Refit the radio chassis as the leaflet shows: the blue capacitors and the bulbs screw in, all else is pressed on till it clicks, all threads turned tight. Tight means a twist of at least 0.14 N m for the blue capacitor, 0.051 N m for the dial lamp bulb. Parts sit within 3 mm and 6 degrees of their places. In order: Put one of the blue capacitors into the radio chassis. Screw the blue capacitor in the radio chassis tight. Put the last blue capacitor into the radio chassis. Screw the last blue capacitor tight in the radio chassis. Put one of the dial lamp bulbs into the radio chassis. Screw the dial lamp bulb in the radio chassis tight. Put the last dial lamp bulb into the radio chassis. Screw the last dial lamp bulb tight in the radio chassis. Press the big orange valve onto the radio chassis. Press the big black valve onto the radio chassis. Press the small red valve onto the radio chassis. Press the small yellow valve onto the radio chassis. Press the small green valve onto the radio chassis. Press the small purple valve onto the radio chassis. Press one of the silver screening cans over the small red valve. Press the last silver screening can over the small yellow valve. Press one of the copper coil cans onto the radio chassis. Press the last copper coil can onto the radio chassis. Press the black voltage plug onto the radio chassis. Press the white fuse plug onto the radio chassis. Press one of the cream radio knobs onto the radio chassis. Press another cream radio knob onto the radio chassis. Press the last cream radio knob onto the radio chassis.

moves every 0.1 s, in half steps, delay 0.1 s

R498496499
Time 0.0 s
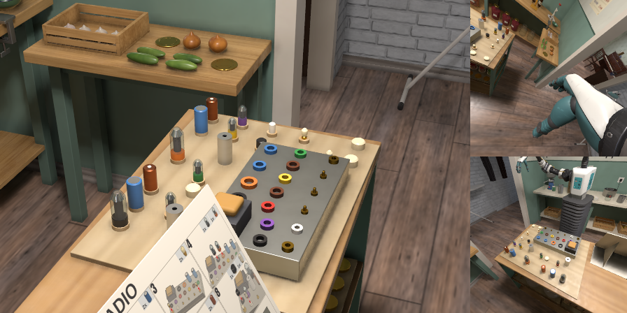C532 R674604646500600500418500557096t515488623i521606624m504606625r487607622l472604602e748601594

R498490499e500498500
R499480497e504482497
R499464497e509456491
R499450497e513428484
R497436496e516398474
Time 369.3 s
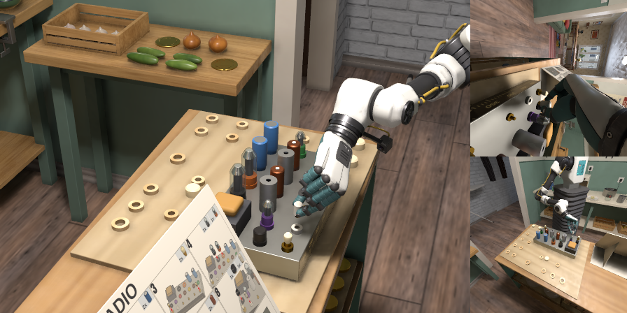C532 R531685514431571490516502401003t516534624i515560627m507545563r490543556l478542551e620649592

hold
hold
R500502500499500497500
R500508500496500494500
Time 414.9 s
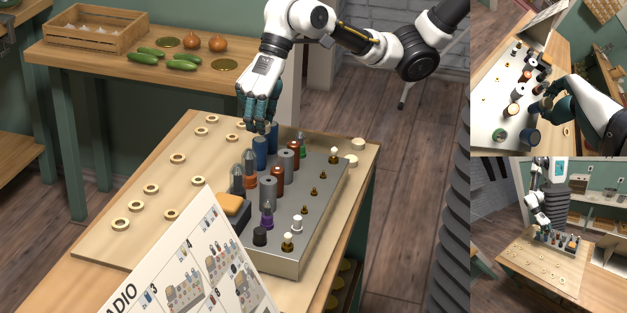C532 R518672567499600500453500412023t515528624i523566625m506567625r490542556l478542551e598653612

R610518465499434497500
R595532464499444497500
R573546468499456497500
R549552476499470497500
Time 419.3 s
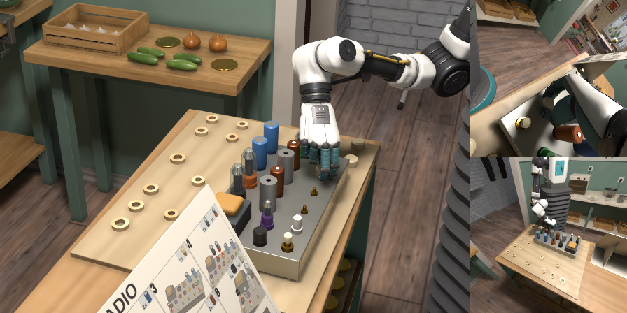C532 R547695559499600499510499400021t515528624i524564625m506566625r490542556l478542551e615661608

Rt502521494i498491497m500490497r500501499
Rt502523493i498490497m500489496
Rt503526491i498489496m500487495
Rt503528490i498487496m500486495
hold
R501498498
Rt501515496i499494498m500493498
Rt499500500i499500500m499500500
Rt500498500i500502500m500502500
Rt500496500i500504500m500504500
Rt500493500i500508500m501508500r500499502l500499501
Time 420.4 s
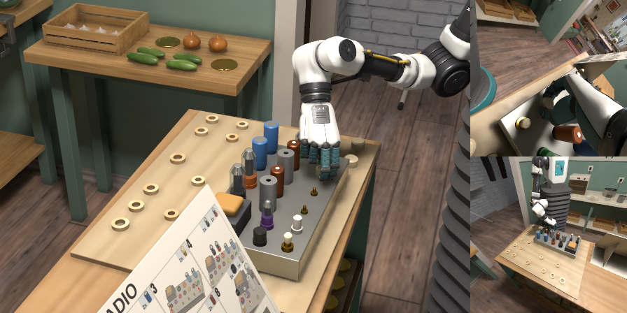C532 R547694559499600499509499400026t515526625i524566625m506568625r490543555l478542551e615661608

Rt500493500i500508500r500498506l501497503
Rt500496500i499505500m500503500r500499504l501498505
Rt500499500r500497504l500499503
R501494498m500499500r500499505l500500502
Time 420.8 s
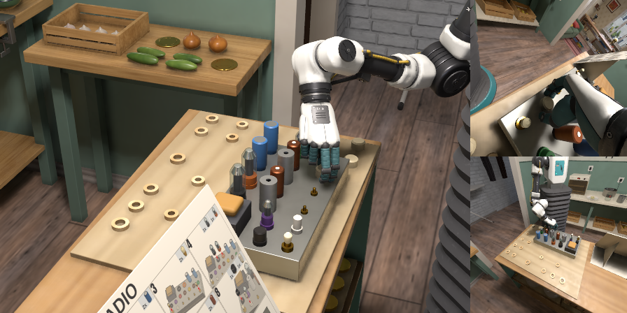C532 R547695559499600499509499400039t515519624i524574625m506574625r490542560l479539555e615661608

R501486498t500501500l500500502
R503472499t500499500i500501500m500501500
R506460501r500500502l500500502
R517452511500496500500m500501500l500500502
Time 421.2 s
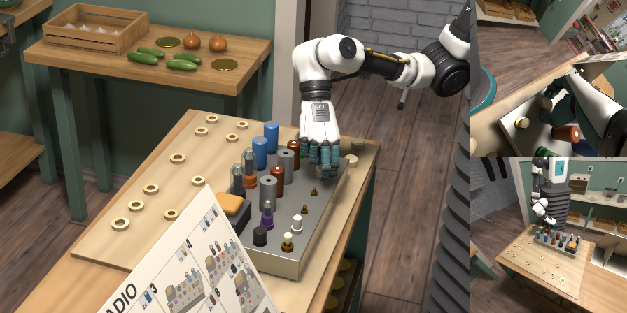C532 R547691559499600499509499400039t515520624i523574625m506574625r490540565l478539557e614661609

R537452524500494500500
R554466544500490500500l501500502
R569488563500488500500
R567510580501486498500
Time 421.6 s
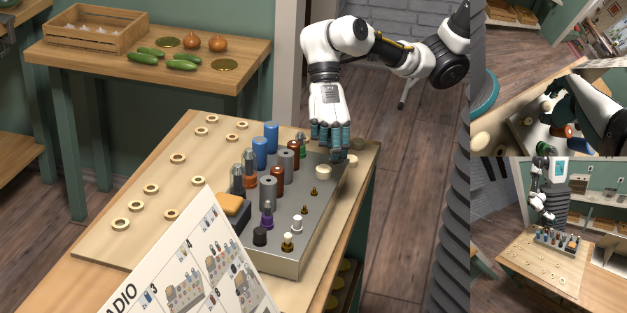C532 R554684565499600499514500401041t515519624i523575625m506575625r490540566l479539559e617658624

R561524588501486498500
R545536584501486498500
R530542572501488498500
R516546556501492498500
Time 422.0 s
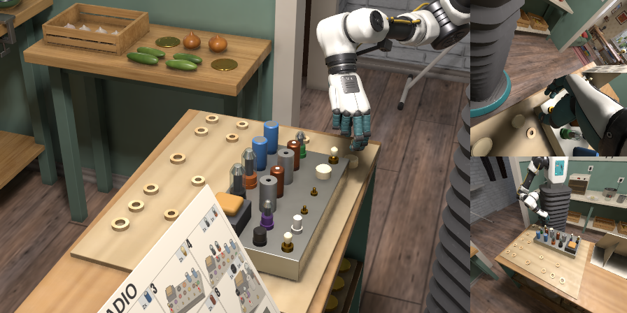C532 R564688580499600500522500402041t515519624i523575625m506575625r490540566l479539560e621647646

R509546539500494500500
R504540522
R503530508500498500500
R499516502
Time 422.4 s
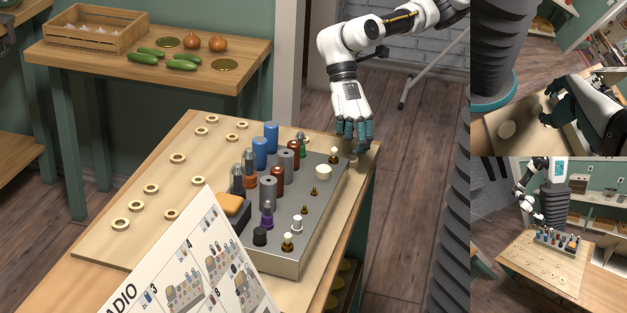C532 R566697589500600500527500404041t515519624i523575625m506575625r490540566l479539560e624641653

R499506497
hold
hold
hold
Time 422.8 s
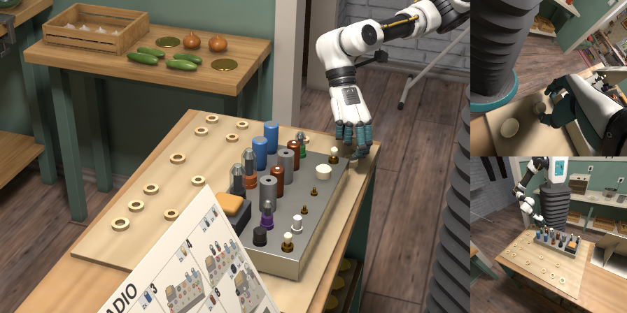C532 R566700589500600500527500404041t515519624i523575625m506575625r490540566l479539560e624643652

hold
hold
R499498497
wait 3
R498504499
R498512499
R496520498
R496524498
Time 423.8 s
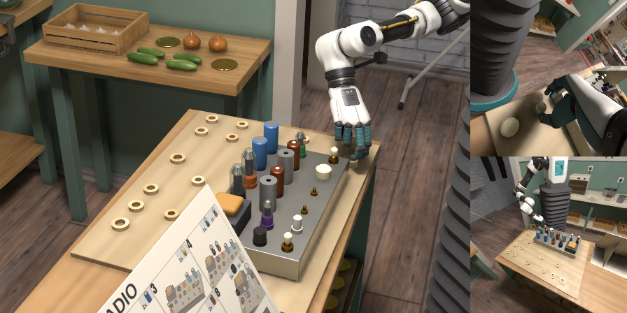C532 R566701589500600500527500404041t515519624i523575625m506575625r490540566l479539560e625645650

R498524499
R501522498t500505500i500495500m500495500
R501516498
R499512497t500505500i500495500m500495500
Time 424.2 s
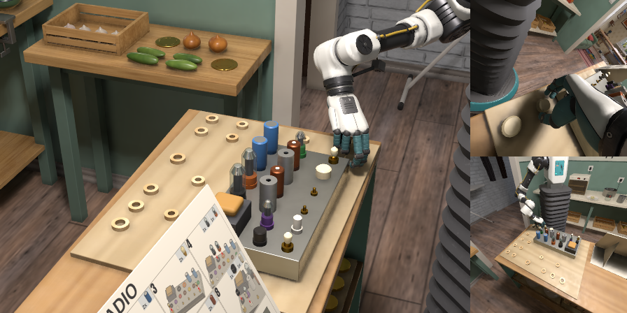C532 R566706590500600500527500404036t515521625i523572625m506572625r490540566l479539560e626648647

Rt500505500i500495500m500495500
Rt500504500i500495500m500495500
Rt500505500i500495500m500495500
Rt500502500i500499500m500499500
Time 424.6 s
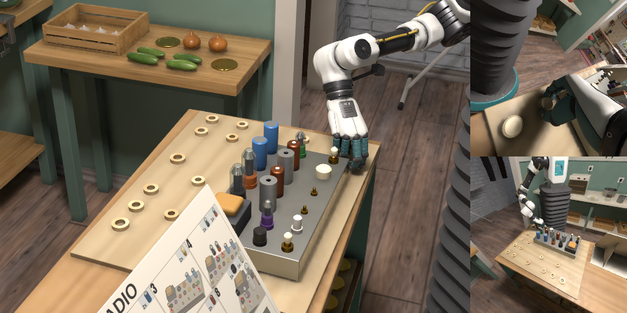C532 R565708589500600500527500404027t515525625i524567626m506567626r490540566l479539560e626648646

Rt501508498i500497499m500498499r500500499l500500499
Rt501515496i499494498m500495498r500500497l500500497
Rt502518495i499491498m500492497
R501494498i499491497r500500497l501500497
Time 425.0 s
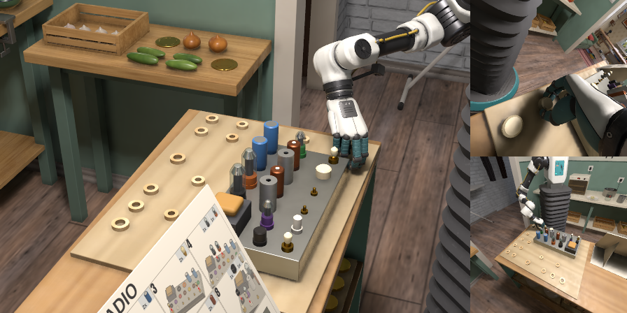C532 R565708590500600500527500404025t515527624i524567626m506567625r490540565l479539559e626648646

R501486498t502517495i499489497m500491496r500500497l501501498
R499474497l501501498
R500460496r500500497l500500498
R499446493
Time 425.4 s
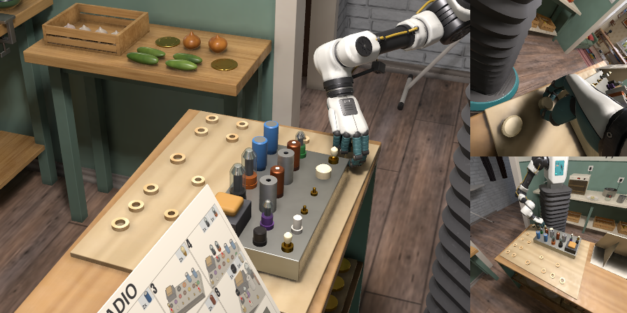C532 R565705589500600500527500404023t515528624i525566625m507566625r491540561l479540555e625646649

R496434491501502498500m499492497r500500497l500500498
R489424478
R481416463500504500500
R468422441500506500500r499501499l500501498
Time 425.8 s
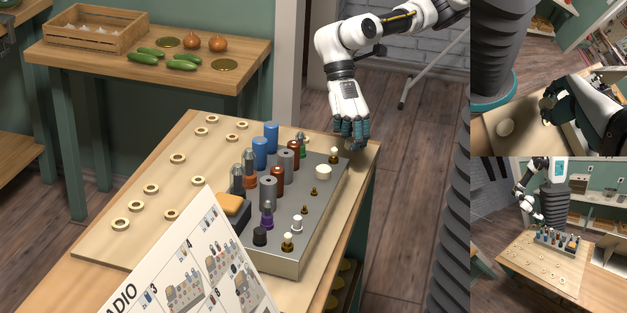C532 R565694588500600500526500403023t515528624i525566625m506566625r491540558l479540553e621641653

R458440420500508500500
R448466404500510500500
R443486396500512500500r500501499l500501499
R443502396500512500500
